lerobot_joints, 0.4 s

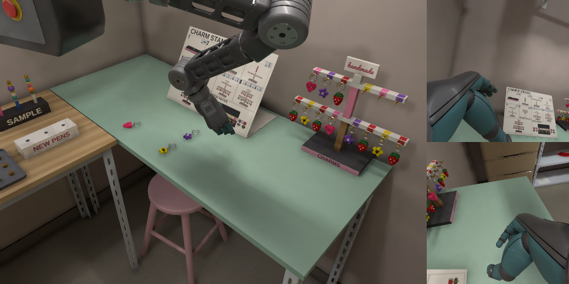R joints 58 71 -120 131 23 -89 -129, 269 -382 114, 61 -14 -78, -61 -71 -35, 22, tips 15 21 124, 15 73 126, 7 43 74, -10 40 66. L joints -53 4 40 140 109 -69 -29, 242 254 328, 15 -84 -52, -92 7 -38, 96, tips 15 12 123, 21 -106 124, 4 -106 125, -13 -107 122. Torso joints 515. Base. Camera -551 -703 724, 72 33 -61, 41 -91 0
{"right_j1.pos": 58.0, "right_j2.pos": 71.0, "right_j3.pos": -120.5, "right_j4.pos": 130.9, "right_j5.pos": 22.6, "right_j6.pos": -88.9, "right_j7.pos": -128.7, "right_grip.pos": 23, "right_thumb_x.pos": 14.9, "right_thumb_y.pos": 21.0, "right_thumb_z.pos": 124.0, "right_index_x.pos": 15.0, "right_index_y.pos": 73.4, "right_index_z.pos": 125.7, "right_middle_x.pos": 6.7, "right_middle_y.pos": 43.0, "right_middle_z.pos": 74.3, "right_ring_x.pos": -9.9, "right_ring_y.pos": 40.2, "right_ring_z.pos": 65.8, "left_j1.pos": -52.5, "left_j2.pos": 4.2, "left_j3.pos": 39.7, "left_j4.pos": 139.9, "left_j5.pos": 109.2, "left_j6.pos": -69.1, "left_j7.pos": -29.1, "left_grip.pos": 100, "left_thumb_x.pos": 15.1, "left_thumb_y.pos": 12.0, "left_thumb_z.pos": 123.1, "left_index_x.pos": 21.1, "left_index_y.pos": -105.7, "left_index_z.pos": 124.2, "left_middle_x.pos": 4.0, "left_middle_y.pos": -106.2, "left_middle_z.pos": 125.3, "left_ring_x.pos": -12.5, "left_ring_y.pos": -106.9, "left_ring_z.pos": 121.5, "t1.pos": 515.3, "forward.pos": 0.0, "left.pos": 0.0, "turn_left.pos": 0.0}

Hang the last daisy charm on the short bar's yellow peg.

{"right_j1.pos": 54.5, "right_j2.pos": 54.6, "right_j3.pos": -114.3, "right_j4.pos": 126.9, "right_j5.pos": 44.7, "right_j6.pos": -93.9, "right_j7.pos": -129.5, "right_grip.pos": 23, "right_thumb_x.pos": 15.0, "right_thumb_y.pos": 21.4, "right_thumb_z.pos": 123.9, "right_index_x.pos": 15.0, "right_index_y.pos": 72.8, "right_index_z.pos": 125.2, "right_middle_x.pos": 6.6, "right_middle_y.pos": 43.1, "right_middle_z.pos": 74.5, "right_ring_x.pos": -9.9, "right_ring_y.pos": 40.2, "right_ring_z.pos": 65.9, "left_j1.pos": -52.5, "left_j2.pos": 4.2, "left_j3.pos": 39.8, "left_j4.pos": 139.9, "left_j5.pos": 109.3, "left_j6.pos": -69.2, "left_j7.pos": -29.1, "left_grip.pos": 100, "left_thumb_x.pos": 15.0, "left_thumb_y.pos": 11.9, "left_thumb_z.pos": 123.1, "left_index_x.pos": 21.1, "left_index_y.pos": -105.6, "left_index_z.pos": 124.2, "left_middle_x.pos": 4.0, "left_middle_y.pos": -106.2, "left_middle_z.pos": 125.3, "left_ring_x.pos": -12.6, "left_ring_y.pos": -106.9, "left_ring_z.pos": 121.5, "t1.pos": 515.2, "forward.pos": -0.1, "left.pos": 0.0, "turn_left.pos": 0.0}
